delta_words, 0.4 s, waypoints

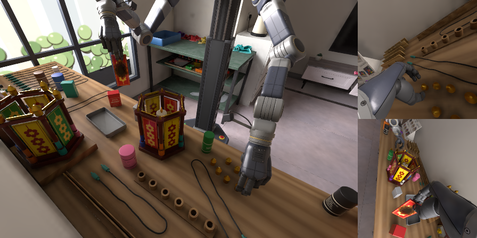R -238 254 701, 0 100 0, 30 0 -95, 0, tips 15 39 123, 23 50 125, 6 51 125, -10 43 56, -22 42 51. L 216 477 279, 0 100 0, 30 0 95, 37, tips 15 -21 125, 23 -73 125, 6 -73 125, -10 -40 66, -22 -39 59. Base. Camera 1307, 3 64 77, 100 -4 0

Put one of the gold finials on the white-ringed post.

R right 0t508549464i490467477m497473480r500500500l501499501 L left 2 down 27 away 2 tipleft 1 close 13t500492500i500506501m500507501r499500500l500499500 B500500500
